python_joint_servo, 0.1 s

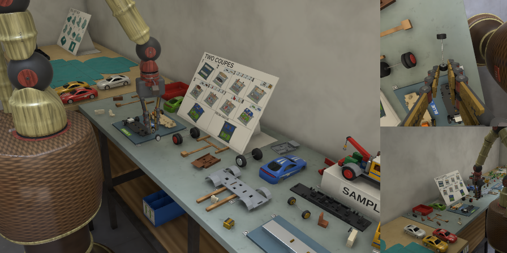R joints 21 -5 36 121 0 28 -95, 374 -129 90, 0 0 -100, -97 26 0, 17. Torso joints 189. Base. Camera -158 -1096 647, 52 72 -46, 81 -58 1
arm.servo_j([0.360, -0.081, 0.620, 2.109, -0.005, 0.491, -1.665])
arm.gripper.move(0.017)
torso.move(0.189)
base.move(0.000, 0.000, 0.000)

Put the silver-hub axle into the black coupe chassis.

arm.servo_j([0.312, -0.093, 0.593, 2.103, 0.001, 0.547, -1.369])
arm.gripper.move(0.014)
